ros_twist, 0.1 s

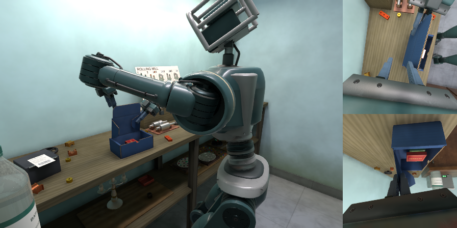R 498 -62 137, 36 68 -63, -93 31 -20, 6. L 564 43 232, 4 -35 -93, -93 32 -16, 40. Base. Camera -123 724 449, 45 -85 -27, -88 -47 0

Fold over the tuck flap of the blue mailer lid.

right_twist: {linear: {x: 0.000, y: 0.000, z: 0.000}, angular: {x: 0.00, y: 0.00, z: 0.00}}
right_gripper: {position: 0.000}
left_twist: {linear: {x: -0.054, y: -0.154, z: 0.001}, angular: {x: 0.66, y: -0.08, z: 0.12}}
left_gripper: {position: 0.040}
cmd_vel: {linear: {x: 0.000, y: 0.000}, angular: {z: 0.00}}
